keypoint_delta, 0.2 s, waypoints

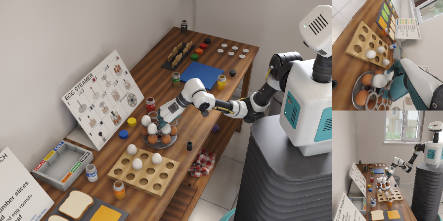R -14 1127 1165, -25 91 35, -77 4 -64, 32, tips 15 14 124, 15 80 125, 6 44 74, -10 40 66, -21 39 59. Base. Camera 1268, -1 67 74, 100 1 0

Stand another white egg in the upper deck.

R474476481532512475518511479t500499500i500500500m501499500r500500500l500500500 B500500500
